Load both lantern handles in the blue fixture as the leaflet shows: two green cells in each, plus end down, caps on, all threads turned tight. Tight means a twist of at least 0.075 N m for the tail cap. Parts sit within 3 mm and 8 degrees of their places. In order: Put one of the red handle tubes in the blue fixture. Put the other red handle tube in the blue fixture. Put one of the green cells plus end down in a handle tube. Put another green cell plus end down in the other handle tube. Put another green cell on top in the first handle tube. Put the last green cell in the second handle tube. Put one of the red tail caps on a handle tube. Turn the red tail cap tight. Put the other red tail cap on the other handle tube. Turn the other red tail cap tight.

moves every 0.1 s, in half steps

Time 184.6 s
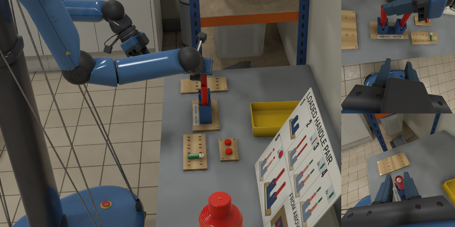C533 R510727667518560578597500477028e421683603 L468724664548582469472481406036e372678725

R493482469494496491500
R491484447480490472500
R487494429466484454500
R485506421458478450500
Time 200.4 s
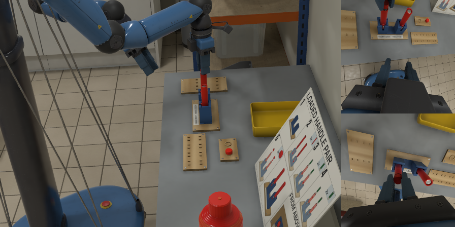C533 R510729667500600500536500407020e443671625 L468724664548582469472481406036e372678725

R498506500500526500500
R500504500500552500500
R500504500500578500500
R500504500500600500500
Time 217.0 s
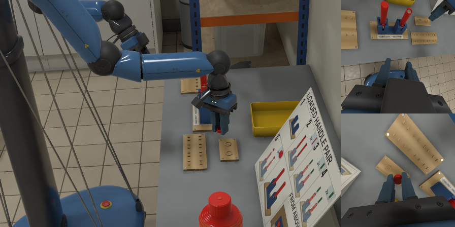C533 R519747608500600500416501554020e439677602 L468724664548582469472481406036e372678725

R470462543500408502500
R470462543500408502500
R471464547500408502500
R472466549500408500500
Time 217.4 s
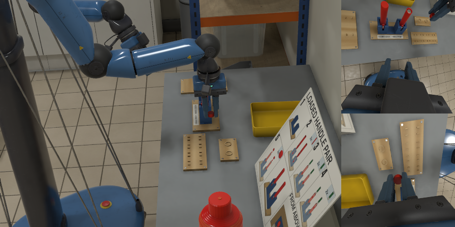C533 R513739616500600500400500495020e434679604 L468724664548582469472481406036e372678725

R474468551500408500500
R476470550500408502500
R479472554500408502500
R481472555502408500500
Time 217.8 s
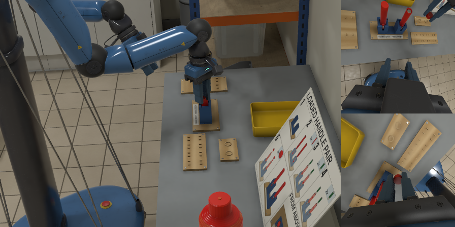C533 R507731629500600499434499425020e431680607 L468724664548582469472481406036e372678725

R486474558502410500500
R492478559500410502500
R500482555500418502500
R506488548500430500500
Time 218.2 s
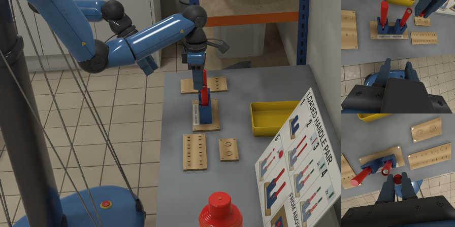C533 R505726642500600500495500400020e433679612 L468724664548582469472481406036e372678725

R507494533500452500500
R506496519502472500500
R504498507502486500500
hold
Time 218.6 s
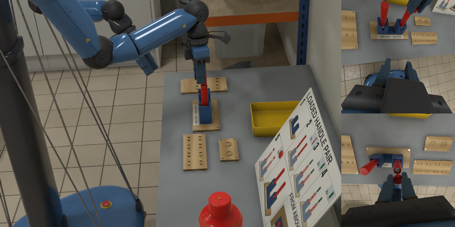C533 R507726647500600500521500402020e435677614 L468724664548582469472481406036e372678725

hold
R511502502500500500500
R519506504500498500500
R517512504
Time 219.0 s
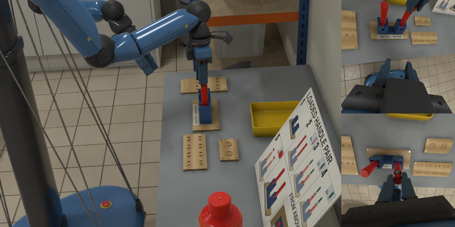C533 R509726647500600500522500402020e437677615 L468724664548582469472481406036e372678725

R509518502
R502516500
R498510498500502498500
R498506500500524500500
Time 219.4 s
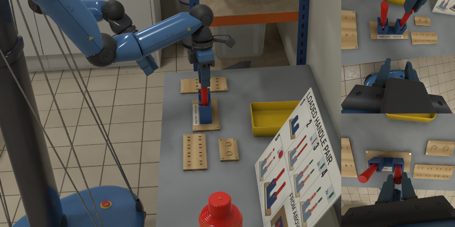C533 R510730647500600500522500402020e437676615 L468724664548582469472481406036e372678725

R500502500500552500500
R500502500500580500500
R500502500500598500500
R500502500500606500500
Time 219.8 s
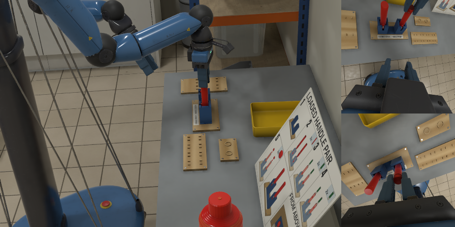C533 R510730647500600500466500406020e437676615 L468724664548582469472481406036e372678725

R500502500500610500500
R500502500500610500500
R500502500500610500500
R500502500500610500500
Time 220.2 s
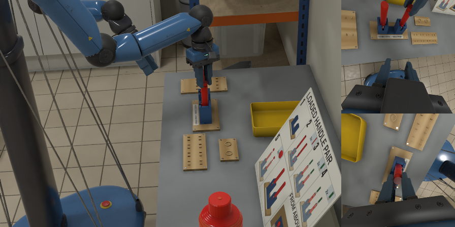C533 R510730647500600500407500462020e437676615 L468724664548582469472481406036e372678725

R500502500500608500500
R500502500500608500500
R500502500500608500500
R500502500500608500500
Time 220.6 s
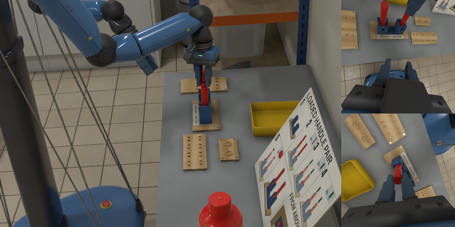C533 R510730647500600500410500543020e437676615 L468724664548582469472481406036e372678725

R500502500500608500500
R500500500500610500500
R500500500500610500500
R502500502500608500500
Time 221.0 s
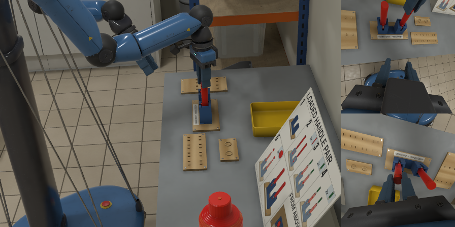C533 R510730647500600500472500596020e437676615 L468724664548582469472481406036e372678725

R502500502500608498500
R500500500500608498500
R500500500502610498500
R502500500502610500500
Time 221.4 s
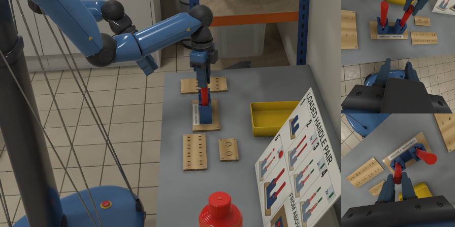C533 R510730647500600500552500586020e437676615 L468724664548582469472481406036e372678725

R502500500500608500500
R500500500500608498500
R500500502500610498500
R500500502500610498500
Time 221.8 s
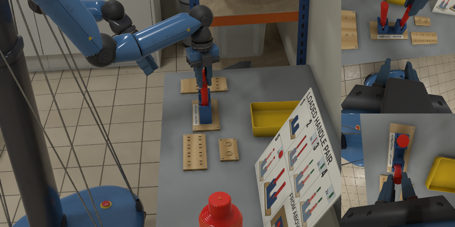C533 R510730647500600500598500519020e437676615 L468724664548582469472481406036e372678725

R500500500500608500500
R502500500500608500500
R502500500500606498500
R500500500500588498500
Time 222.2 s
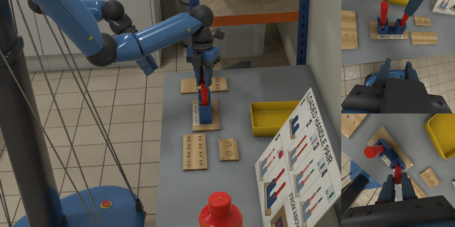C533 R510730647499600500581500441020e437676615 L468724664548582469472481406036e372678725

R500500500500564498500
R500500500500536498500
hold
hold
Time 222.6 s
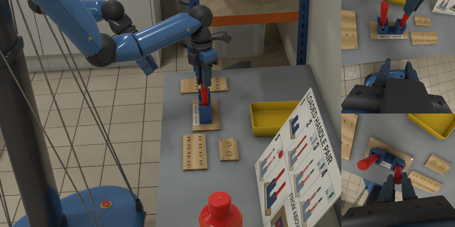C533 R510730647500600500559500419020e437676615 L468724664548582469472481406036e372678725

R502500500500500500500
hold
R500500500500500500510
hold
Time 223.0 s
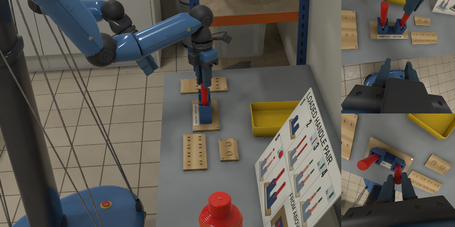C533 R510730647500600500559500419020e437676615 L468724664548582469472481406036e372678725

hold
hold
R500498500500482500500
R500498500500452500500
